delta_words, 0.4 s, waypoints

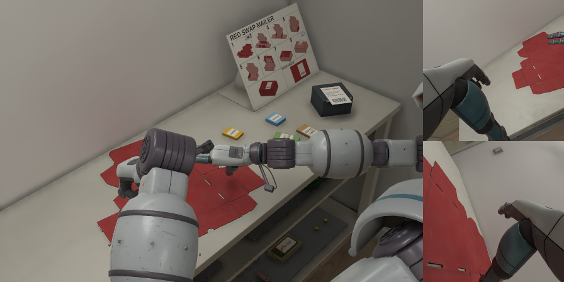R -21 1066 1297, -54 66 51, -83 -52 -21, 119, tips 22 -31 145, 34 159 137, 6 168 143. L -145 818 849, 0 100 0, 71 0 -70, 85, tips 21 14 152, 22 -129 153, 8 -54 93. Base. Camera 1154, 0 60 80, 100 0 0

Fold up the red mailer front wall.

R right 25 down 20 away 20 tipnear 22 cw 20 tipright 6t500499500i500500500 L down 1 tipaway 0 open 1t500500500i499500500m500500500 B500500500
